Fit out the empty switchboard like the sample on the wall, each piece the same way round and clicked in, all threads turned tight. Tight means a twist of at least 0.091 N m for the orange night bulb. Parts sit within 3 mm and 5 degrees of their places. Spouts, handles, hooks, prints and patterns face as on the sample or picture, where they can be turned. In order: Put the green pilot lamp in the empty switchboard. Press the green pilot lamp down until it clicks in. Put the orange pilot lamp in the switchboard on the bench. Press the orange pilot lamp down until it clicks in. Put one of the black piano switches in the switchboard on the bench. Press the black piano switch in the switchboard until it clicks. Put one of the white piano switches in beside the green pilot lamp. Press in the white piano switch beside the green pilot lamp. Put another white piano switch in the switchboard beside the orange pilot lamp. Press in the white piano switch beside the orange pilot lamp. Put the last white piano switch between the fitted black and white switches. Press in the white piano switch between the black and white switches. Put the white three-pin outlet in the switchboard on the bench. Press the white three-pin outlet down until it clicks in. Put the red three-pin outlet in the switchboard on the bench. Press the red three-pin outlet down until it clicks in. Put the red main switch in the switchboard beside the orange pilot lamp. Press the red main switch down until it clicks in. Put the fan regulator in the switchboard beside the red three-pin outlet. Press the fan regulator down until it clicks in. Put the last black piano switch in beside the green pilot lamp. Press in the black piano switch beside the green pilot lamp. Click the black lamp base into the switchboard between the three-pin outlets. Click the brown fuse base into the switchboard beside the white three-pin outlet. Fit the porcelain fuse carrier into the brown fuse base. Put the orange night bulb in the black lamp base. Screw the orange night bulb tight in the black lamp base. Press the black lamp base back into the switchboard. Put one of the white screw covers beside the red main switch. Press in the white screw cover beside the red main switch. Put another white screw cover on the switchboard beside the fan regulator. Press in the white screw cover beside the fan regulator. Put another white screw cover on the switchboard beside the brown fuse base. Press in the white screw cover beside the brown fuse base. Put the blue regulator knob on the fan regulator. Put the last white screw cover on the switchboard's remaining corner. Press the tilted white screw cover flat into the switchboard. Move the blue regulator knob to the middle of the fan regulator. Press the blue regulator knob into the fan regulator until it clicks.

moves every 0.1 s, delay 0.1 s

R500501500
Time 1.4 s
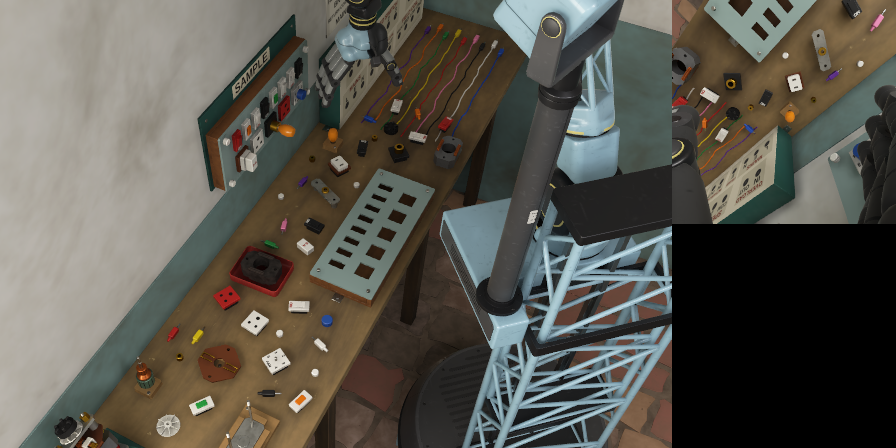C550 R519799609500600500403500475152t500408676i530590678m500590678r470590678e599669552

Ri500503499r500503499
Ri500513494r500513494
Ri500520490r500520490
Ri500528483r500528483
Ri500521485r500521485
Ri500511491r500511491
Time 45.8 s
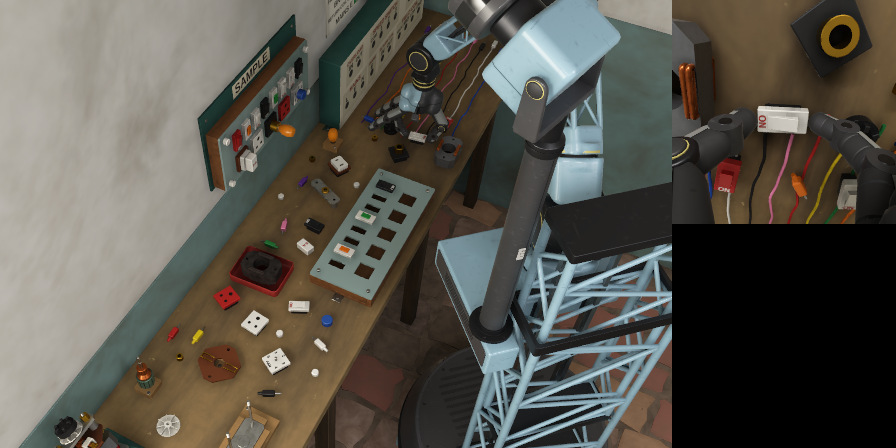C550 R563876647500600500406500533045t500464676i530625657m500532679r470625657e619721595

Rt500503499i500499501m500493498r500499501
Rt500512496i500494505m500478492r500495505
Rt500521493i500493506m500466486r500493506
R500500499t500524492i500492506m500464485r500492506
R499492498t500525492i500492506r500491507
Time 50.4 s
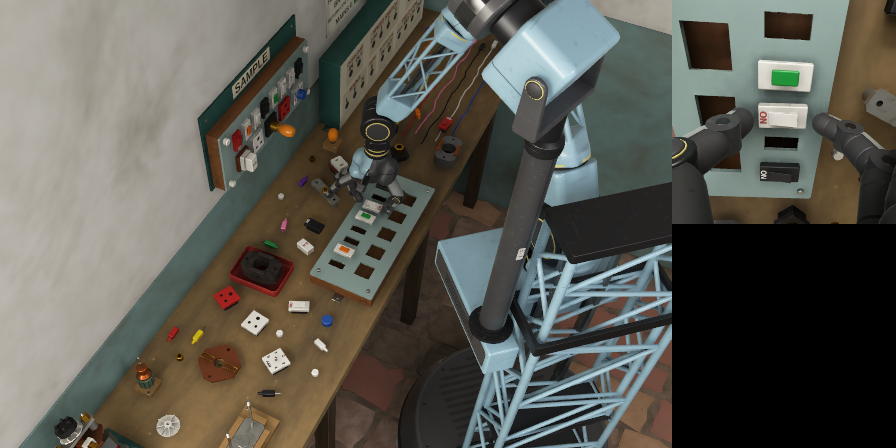C550 R528866578499600500411499547054t500460676i530613666m500537678r470615665e592701563

R528498486500500499500
R521509489i500505496r500508494
R507516496
R500520500i500501499r500507494
R501521500
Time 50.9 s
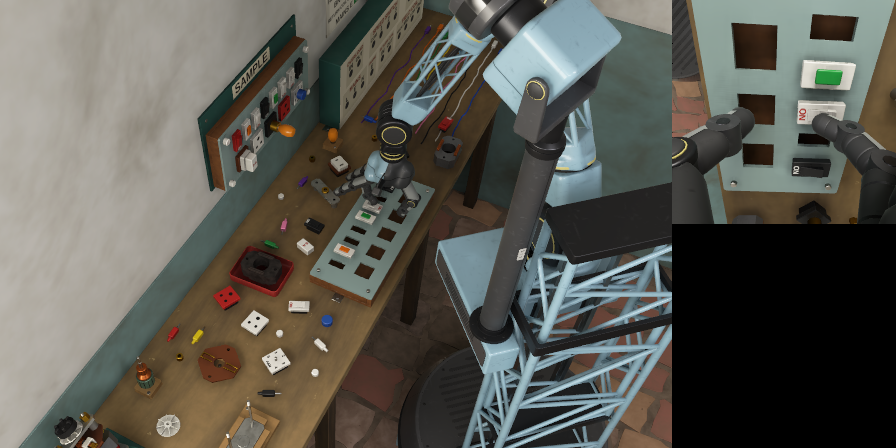C550 R536867574499600501411498546052t500460676i530624658m500536675r470622659e593699559

R503520499m500503504
Rm500505507
Rm500506509
Rm500507510
R504515499t500499500m500509510
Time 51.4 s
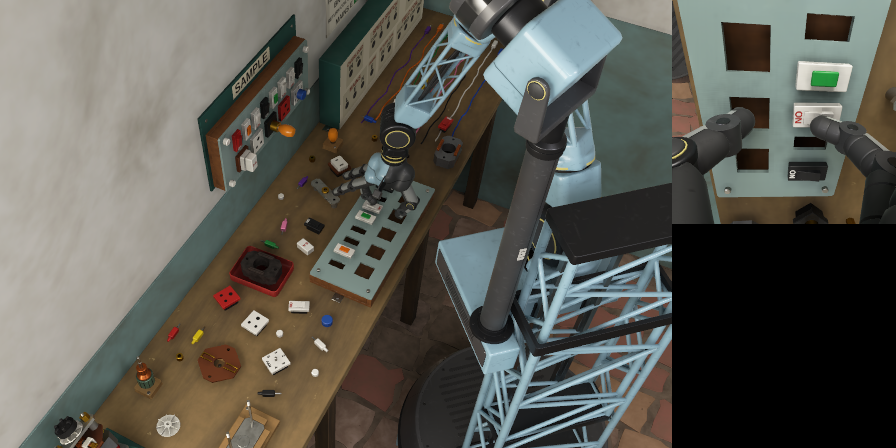C550 R536868574495600503412495546051t500460676i530624657m500534672r470625657e593698559

R504502499m500510510
R503490499m500512509
R501488502498499496500t500499500m500511506
R500490506499497497500m500504500
R501494518499492498500m500496496
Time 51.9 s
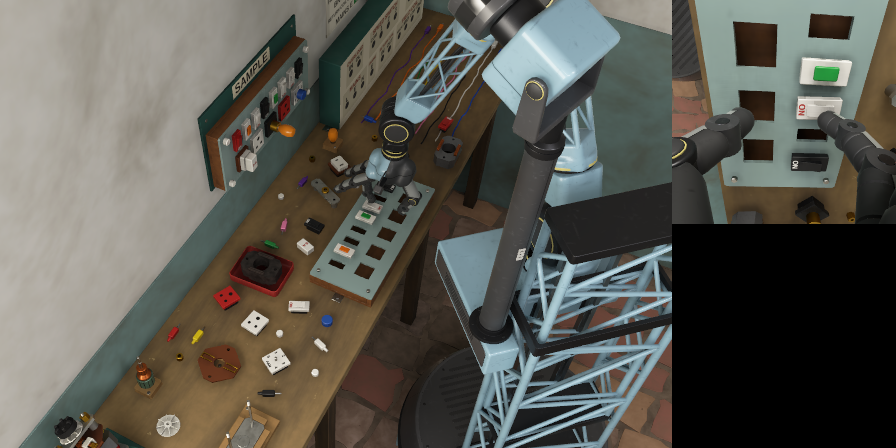C550 R537863574498600501411498545063t500459676i530624657m500546683r470625657e598697557

R502498532499486499500m500494495
R505500546499479499500e520511531
R506500556500473500500m500498498e525515537
R507501562501471500500e526518538
R507502563501471500500e526521537
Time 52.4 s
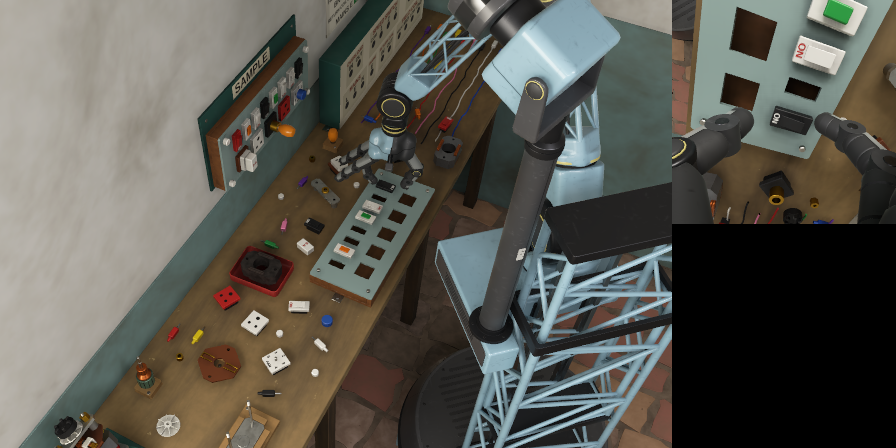C550 R539861597500600500400500510057t500459676i530624657m500539678r470625657e609704574

R506501562500471500500
R506501562500471500500
R507501562501471500500
R506502562501471500500
R506501562501471500500
